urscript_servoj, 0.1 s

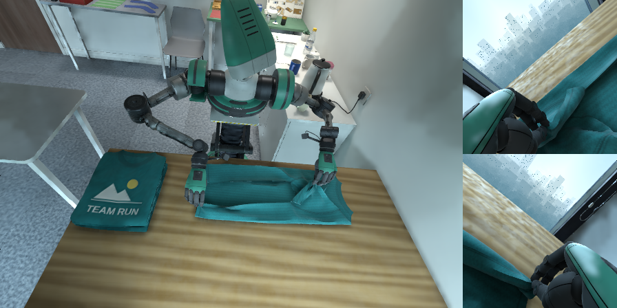R joints 90 53 -87 118 -155 68 -102, 599 -137 56, 33 -1 -94, 94 0 33, 0, tips 17 47 121, 22 57 126, 5 55 124, -12 50 122, -28 52 110. L joints -20 61 40 133 57 -59 20, 475 361 84, 25 -2 -97, -97 8 -25, 0, tips 16 -48 121, 24 -56 126, 4 -54 125, -13 -50 122, -28 -52 109. Torso joints 163. Base. Camera 989 -81 829, -64 6 -76, -2 99 10
servoj([1.5790, 0.9210, -1.5246, 2.0561, -2.7087, 1.1859, -1.7797]) # right
rq_move(255) # right
set_thumb([0.017, 0.047, 0.121]) # right
set_index([0.022, 0.057, 0.126]) # right
set_middle([0.005, 0.055, 0.124]) # right
set_ring([-0.012, 0.050, 0.122]) # right
set_little([-0.028, 0.052, 0.110]) # right
servoj([-0.3532, 1.0664, 0.6909, 2.3221, 0.9980, -1.0263, 0.3509]) # left
rq_move(255) # left
set_thumb([0.016, -0.048, 0.121]) # left
set_index([0.024, -0.056, 0.126]) # left
set_middle([0.004, -0.054, 0.125]) # left
set_ring([-0.013, -0.050, 0.122]) # left
set_little([-0.028, -0.052, 0.109]) # left
set_torso([0.163])
set_base([0.000, 0.000, 0.0000])

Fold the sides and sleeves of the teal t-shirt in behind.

servoj([1.5558, 0.9300, -1.5369, 2.0755, -2.7642, 1.1840, -1.7484]) # right
set_thumb([0.019, 0.066, 0.111]) # right
set_index([0.020, 0.040, 0.119]) # right
set_middle([0.005, 0.048, 0.121]) # right
servoj([-0.4050, 1.0099, 0.7070, 2.3353, 1.0102, -1.0019, 0.2812]) # left
set_thumb([0.018, -0.067, 0.111]) # left
set_index([0.020, -0.039, 0.118]) # left
set_middle([0.005, -0.047, 0.121]) # left
